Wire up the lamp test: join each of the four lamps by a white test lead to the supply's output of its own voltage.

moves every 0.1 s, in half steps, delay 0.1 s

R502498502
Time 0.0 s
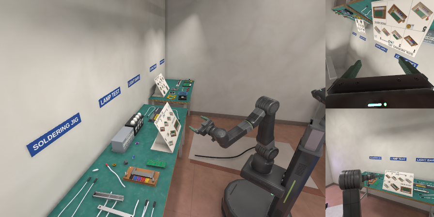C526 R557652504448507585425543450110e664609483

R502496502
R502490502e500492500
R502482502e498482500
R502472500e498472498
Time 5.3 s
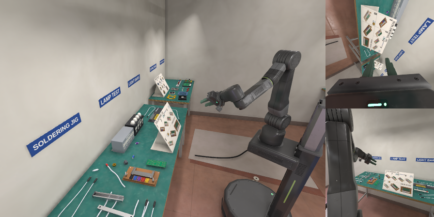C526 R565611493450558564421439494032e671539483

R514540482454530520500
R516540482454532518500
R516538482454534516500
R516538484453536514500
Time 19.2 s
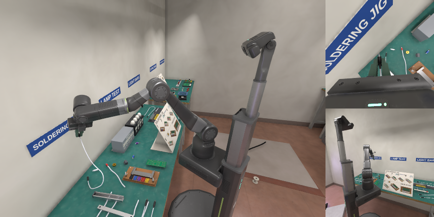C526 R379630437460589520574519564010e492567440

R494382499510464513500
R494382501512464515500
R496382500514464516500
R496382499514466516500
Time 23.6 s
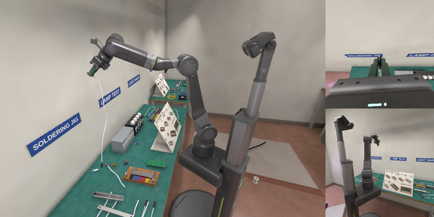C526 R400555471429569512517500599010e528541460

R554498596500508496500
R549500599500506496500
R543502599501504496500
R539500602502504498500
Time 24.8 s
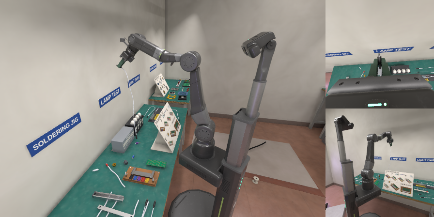C526 R421557537433572516523500597010e536539477

R521504606
R523502606
R523502604
R522502596
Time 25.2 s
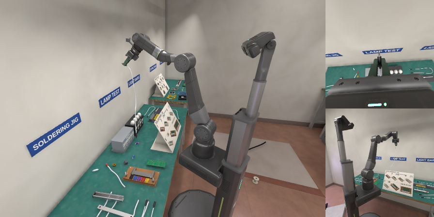C526 R426558560433572516523500597010e530542487

R519502584
R514502565
R512500549
R510500529
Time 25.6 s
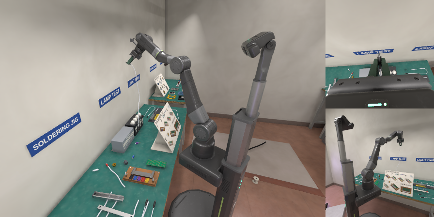C526 R429559577433572516523500597010e525548499

R506498517
R503498508
R502498504
hold
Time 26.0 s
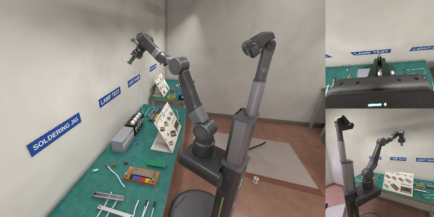C526 R430559581433572516523500597010e523550502

hold
hold
hold
hold
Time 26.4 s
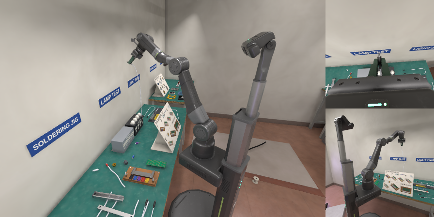C526 R430559581433572516523500597010e523550503

R500498496
hold
R501498496
hold
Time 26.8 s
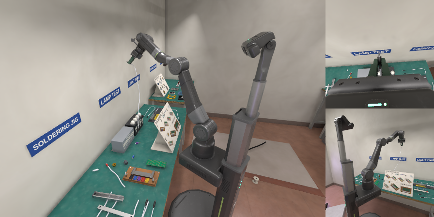C526 R429559581433572516523500597010e523550503

hold
hold
hold
hold
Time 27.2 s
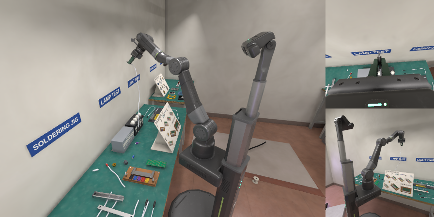C526 R429559581433572516523500597010e523550502

hold
hold
hold
hold
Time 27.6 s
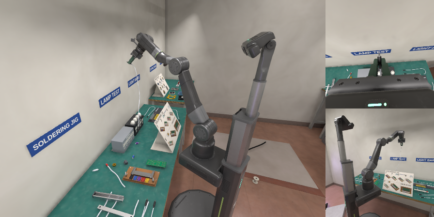C526 R429559581433572516523500597010e523550502

hold
hold
hold
hold
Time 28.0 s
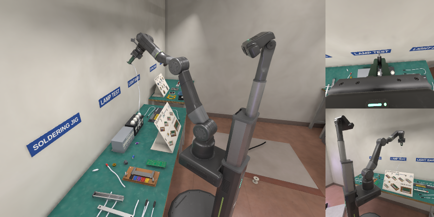C526 R429559581433572516523500597010e523550502

hold
hold
hold
hold
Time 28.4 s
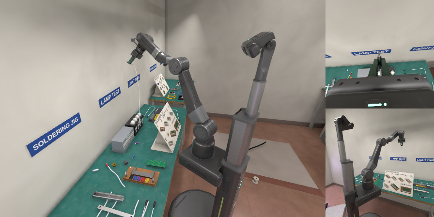C526 R430559581433572516523500597010e523550502

hold
hold
hold
hold
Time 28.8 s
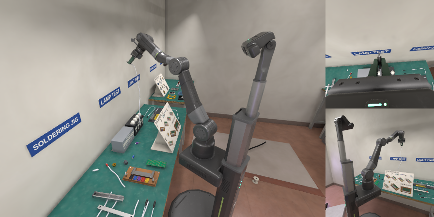C526 R430559581433572516523500597010e523550502

hold
hold
hold
hold
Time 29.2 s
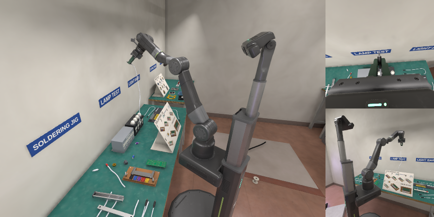C526 R430559581433572516523500597010e523550502

hold
hold
hold
hold
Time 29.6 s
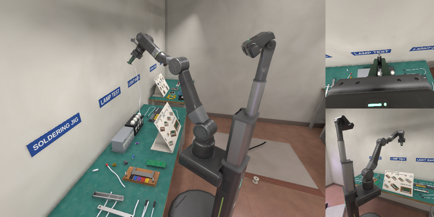C526 R429559581433572516523500597010e523550502

hold
hold
hold
hold
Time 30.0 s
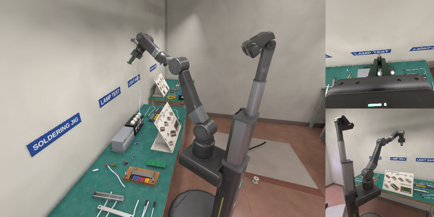C526 R429559581433572516523500597010e523550502

hold
hold
hold
hold
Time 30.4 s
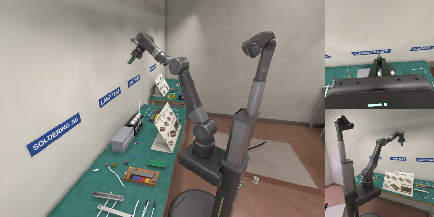C526 R430559581433572516523500597010e523550502

hold
hold
hold
R502516498500502498500
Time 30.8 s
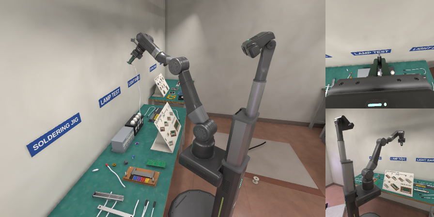C526 R430559581433572516523500597010e523550502

R502536498500502496500
R502560498499500494500
R504578500499500490500
R516592496496500486500
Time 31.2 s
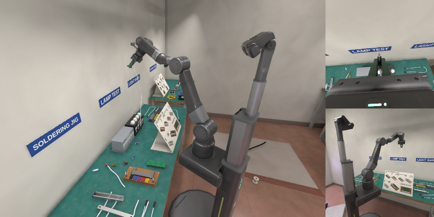C526 R430569581435574516524500597010e524549501

R531598492496500482500
R551596488496500480500
R560594482496500480500
R554596481496500480500
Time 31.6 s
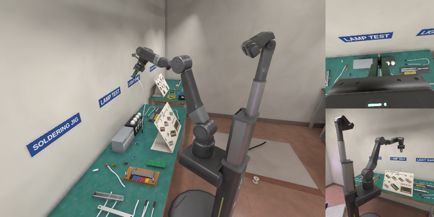C526 R437590579445583514524500597010e527547499

R542600483496500480500
R524606483496500482500
R514608482496500484500
R509608477496500486500
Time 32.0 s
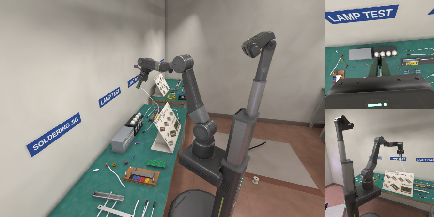C526 R444612576456589511524500597010e528546497

R506606471497500488500
R504602465499500488500
R499600458499500490500
R498596450497500492500
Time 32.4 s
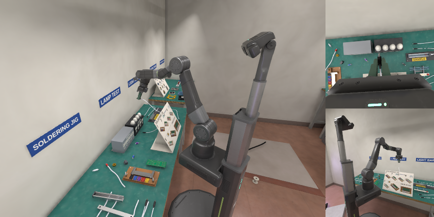C526 R445635569465593509524499597010e524548498

R497592442497500494500
R494592438500500496500
R494592436500500496500
R492588437500500496500
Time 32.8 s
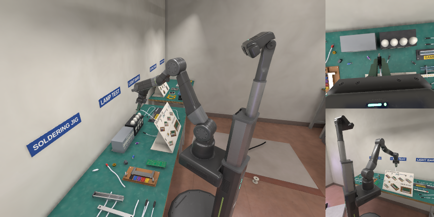C526 R444656557469595508524500597010e518550497

R490586435
R488586433
R487584431
R485582429
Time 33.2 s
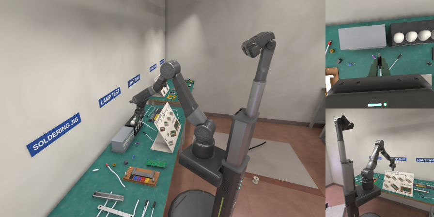C526 R441675543470595508524499597010e510554495

R483582430
R481582430
R483580430
R484572436500500502500
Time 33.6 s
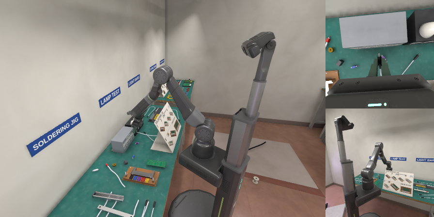C526 R437693528470595508524499597010e499561491

R485566445
R485556464500500504500
R487548479
R489540493500500504500
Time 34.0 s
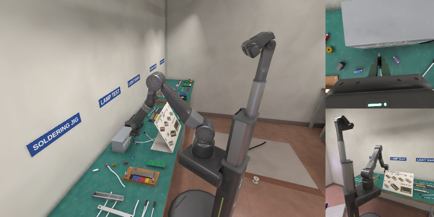C526 R433707518469595508524499597010e488569487

R490536499500500504500
R492526501500500504500
R494518501
R498508500
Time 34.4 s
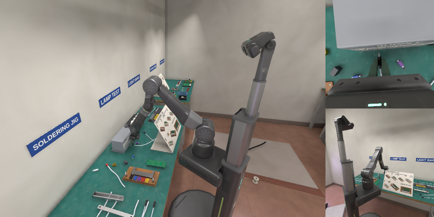C526 R431715518467594509524499597010e483576487

R500504500
hold
hold
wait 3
R502498504
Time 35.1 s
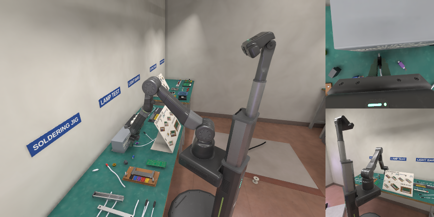C526 R430716518467594509524499597010e481577487

hold
hold
hold
R494496499498500500500
R486494500498500498500
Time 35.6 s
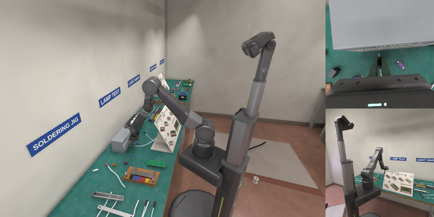C526 R430716518467594509524499597010e482577488

R486496502
R488498501
R488498503
R482496504
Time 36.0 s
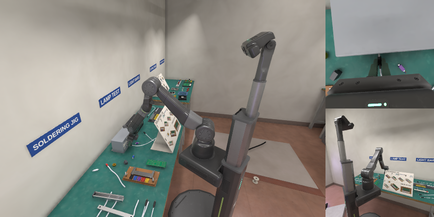C526 R427715518468594508524500597010e481578488

R481496506
R479496507
R479496507
R481496506
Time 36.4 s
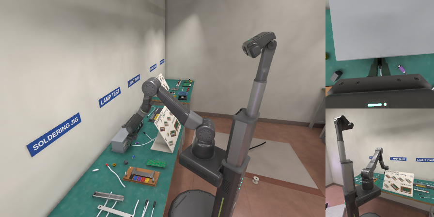C526 R426715518470595507524500597010e480579488

hold
hold
R492496503
R498496502
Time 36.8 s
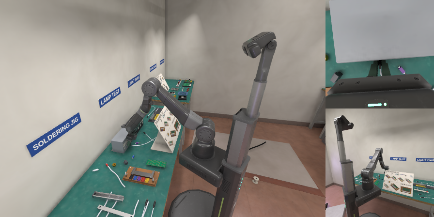C526 R425715519470595507524500597010e480579488

R500496500
R504496500
hold
R506496499
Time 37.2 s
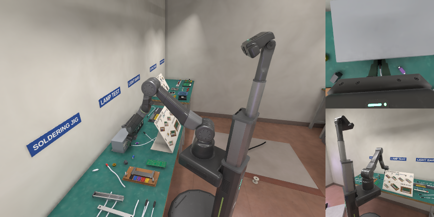C526 R425715519468594508524500597010e480579488

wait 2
R504496500
hold
R502496500
R502498500500500500516
hold
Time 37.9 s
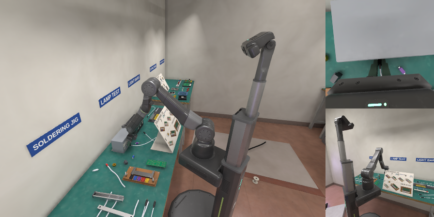C526 R425715519468594508524500597010e480579488

hold
hold
hold
hold
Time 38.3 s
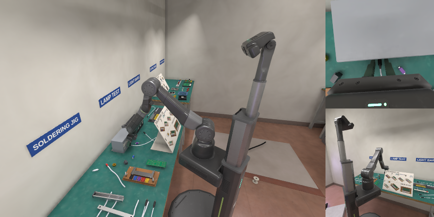C526 R425715519468594508524500597026e480579488

R504496500
R506482499
R508468501
R513456504
R516452512500504500500
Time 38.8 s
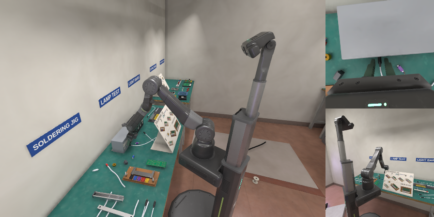C526 R426711519468594508524500597026e482576487

R522464533500510500500
R532484559500518498500
R539500582500524498500
R542506593500528500500
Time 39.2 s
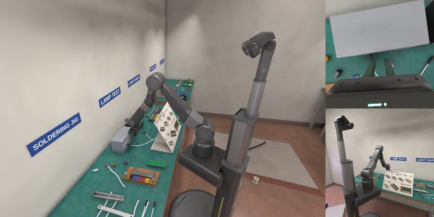C526 R431705528469595511533500594026e488571490

R545510599500528500500
R543510599500528500500
R543510599502530502500
R543510597502530502500
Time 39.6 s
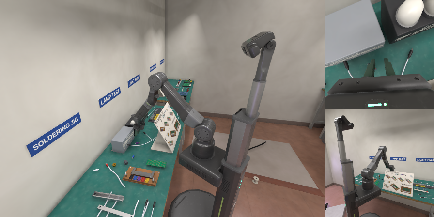C526 R440708549472595517552500585026e490573502

R539508588502526502500
R534506576502522502500
R528504559502518502500
R522504544500514500500
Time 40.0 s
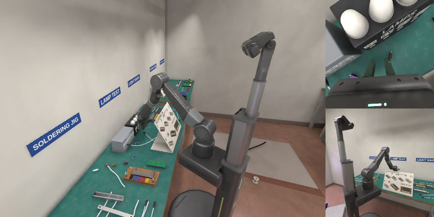C526 R448710567475594522567500574026e493577513

R514502529500508500500
R508500517502504500500
R505500507502502500500
R502500504500502500500
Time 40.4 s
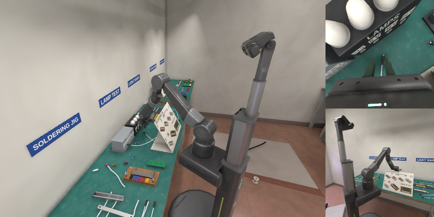C526 R450710573476594524571500570026e494578517

R502498502
hold
hold
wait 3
R500500496
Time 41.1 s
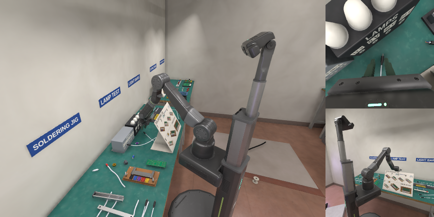C526 R450710573476594524571500570026e495579517

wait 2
R502498500
hold
R502500500500502502500
R504512501500510502500
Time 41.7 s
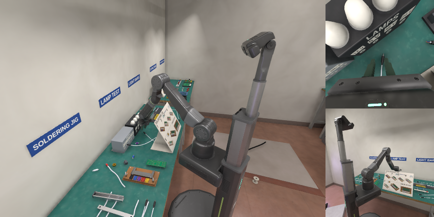C526 R450711573476594524571500570026e494579517

R509528505500518500500
R511540505500524500500
R511542505500526500500
R506536503500518500500
